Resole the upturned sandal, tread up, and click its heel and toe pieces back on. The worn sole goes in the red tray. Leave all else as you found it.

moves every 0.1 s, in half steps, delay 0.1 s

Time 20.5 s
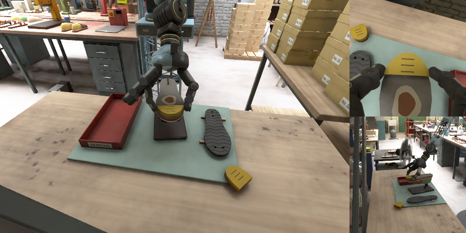C539 R496578355502576435400496493075t500448676i530621660m500547678r470624658e480438473

Rt500528495i500493506m500462490r500493506
R500492503t500529494i500494505m500460489r500492506
R500486503i500495504r500492506
R500480503i500495503r500492506
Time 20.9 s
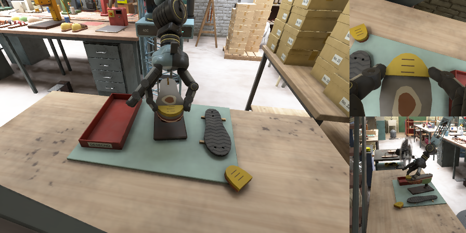C539 R497577355502576435400496493073t500451675i530613667m500547678r470615665e481437474

R498482501r500492505
R500490500t500527495i500498501r500492505
hold
Rr500494503
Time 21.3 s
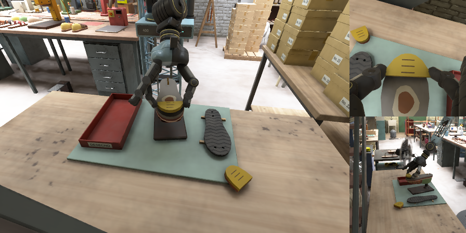C539 R496575355502576435400496493072t500451675i530603673m500547678r470606671e482436476

hold
R500496500t500525495m500462490r500495503
R500486500t500523496m500466492r500495503
R505474496t500520497m500469493
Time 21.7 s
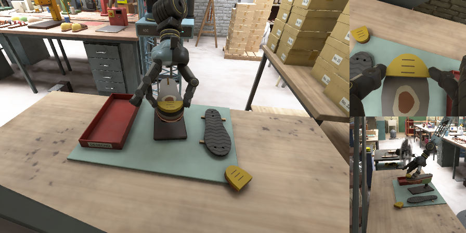C539 R496574355502576435400496493073t500451675i530603673m500547678r470600674e483435476

R526470481500492500500t500519497m500471494r500498501
R551476461500484500500t500518498m500473495
R569494442498478501500t500517498m500474495
R583512434498474501500m500475495
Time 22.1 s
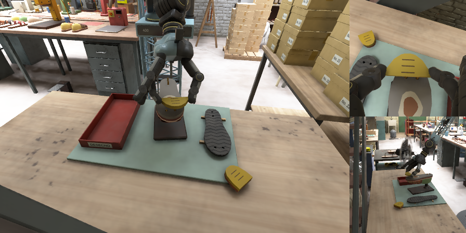C539 R503569350506576435401496486073t500451675i530603673m500547678r470597676e490437476

R585532433497472500500t500516498m500475496
R582548436499470498500m500476496
R573562440499472498500
R572570443497472500500
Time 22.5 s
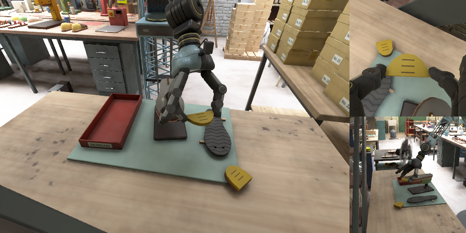C539 R520576336519576437406495466073t500451675i530603673m500547678r470598676e490450463

R569578445496472498500
R565578446498472497500m500477496
R559578448498472497500
R558574454498474497500
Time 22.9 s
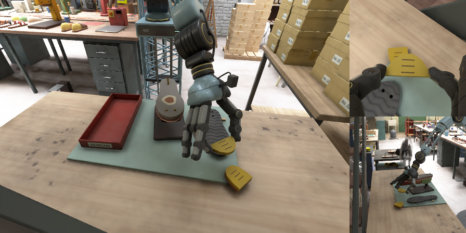C539 R536594324532575442416495446073t500451675i530603673m500547678r470598676e487470450

R539570468499484498500
R518558484
R505542496497498500500
R496526498
